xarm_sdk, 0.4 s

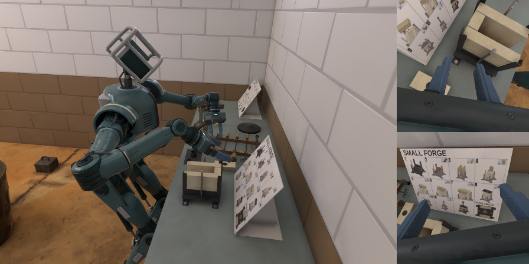R 486 -274 348, 79 30 -54, 36 -93 0, 110. L 451 64 241, 18 -62 -77, -96 -28 0, 36. Base. Camera 478 -1102 826, -9 89 -44, 99 12 2
right.set_servo_cartesian([485.8, -273.7, 348.3, -179.9, -57.5, 20.9])
right.set_gripper_position(850)
left.set_servo_cartesian([450.8, 64.4, 240.8, 180.0, -39.9, -73.8])
left.set_gripper_position(282)
base.move(0.0, 0.0, 0.0)

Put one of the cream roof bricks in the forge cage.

right.set_servo_cartesian([485.8, -273.7, 348.3, -180.0, -57.4, 20.9])
left.set_servo_cartesian([433.4, 185.8, 240.5, 180.0, -39.1, -62.3])
base.move(-0.2, 0.1, 0.0)
